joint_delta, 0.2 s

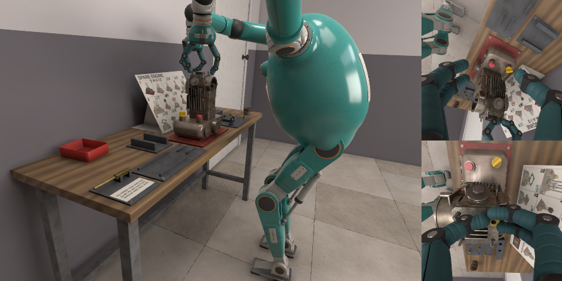R joints 121 16 -70 69 96 -97 75, 464 135 975, -1 0 -100, 100 8 -1, 2, tips 0 -11 130, 12 3 128, -12 13 131. L joints 93 125 -61 136 123 -72 -121, 326 325 1003, 11 -24 -97, 91 42 0, 63, tips 0 41 145, 12 -39 147, -12 -39 147. Torso joints 419. Base. Camera -89 1158 1063, 38 -86 -33, -91 -42 4

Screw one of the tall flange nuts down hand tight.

R505498493487505506794498t500507496i500500500m500494497 L499499499499500500499501t500500500i500499500m500500500 B500500500
